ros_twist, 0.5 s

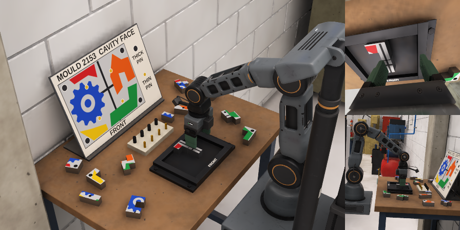R 388 17 60, 1 0 -100, 3 -100 0, 76. Base. Camera -335 1098 1165, 48 -63 -62, -80 -60 -2

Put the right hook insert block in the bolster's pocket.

twist: {linear: {x: -0.141, y: -0.184, z: -0.002}, angular: {x: 0.01, y: 0.01, z: 0.08}}
gripper: {position: 0.080}
cmd_vel: {linear: {x: 0.000, y: 0.000}, angular: {z: 0.000}}
